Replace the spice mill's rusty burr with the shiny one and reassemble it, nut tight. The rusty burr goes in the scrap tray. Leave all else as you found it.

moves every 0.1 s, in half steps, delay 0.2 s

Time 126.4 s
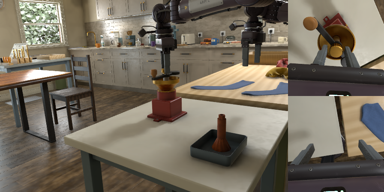C513 R608532504500600500570500571110e676491448 L519532491500600500479500598042e574470419

L501498498500514500500
L501498498500552500500
L501498498500590500500
L501498498500608500500
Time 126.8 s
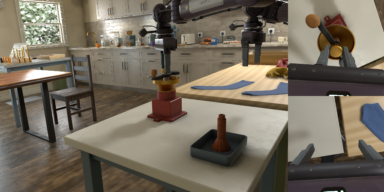C513 R608532504500600500570500571110e676491448 L519533491500600500482500598031e574470419

L501498498500612500500
L501498498500610500500
L501498498500608500500
L501498498500610500500
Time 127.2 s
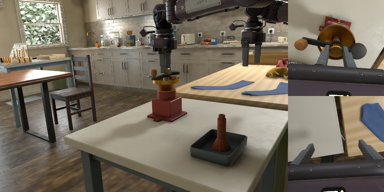C513 R608532503500600500570500571110e676491448 L519533491500600500559500581031e572471417

L501498498500610500500
L501498498500608500500
L501498498500610500500
L501498498500610500500
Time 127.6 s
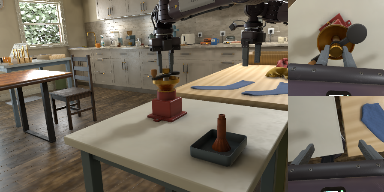C513 R608532503500600500570500571110e676491448 L519533491500600500600500510031e568468417

L501498498500608500500
L501498498500610500500
L501498498500610500500
L501498498500608500500
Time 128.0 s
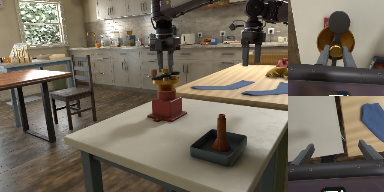C513 R608532503500600500570500571110e676491448 L519533491500600500573500432031e562463418

L501498498501608502500
L501498498501610502500
L501498498500610500500
L501498498500610500500
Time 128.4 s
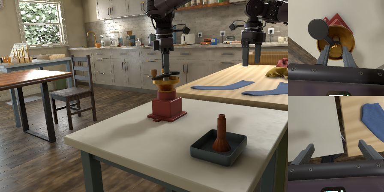C513 R608532503500600500570500571110e676491448 L519533491500600500498500400031e557455420

L501498498501610502500
L501498498501608502500
L501498498500604500500
L501498498500584500500
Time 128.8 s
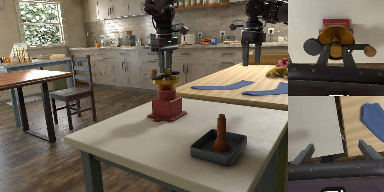C513 R608532503500600500570500571110e676491448 L519533491500600500424500435031e555449423

L501498498501564502500
L501498498501554502500
L503498495500548500500
L502498493500528500500
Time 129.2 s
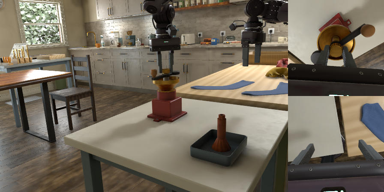C513 R608532504500600500570500571110e676491448 L519533491500600500401500489032e555446425

hold
hold
L502498493500512500500
L502498493500520500500
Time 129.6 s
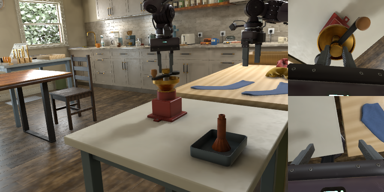C513 R608532504500600500570500571110e676491448 L519533491500600500400500506030e555445425

L502498493501516502500
L501498496501508502500
hold
hold
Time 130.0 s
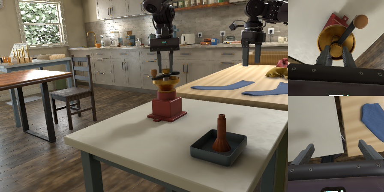C513 R608532504500600500570500571110e676491448 L519533491500600500401500515031e555445425

L501498496500502500515
hold
hold
hold
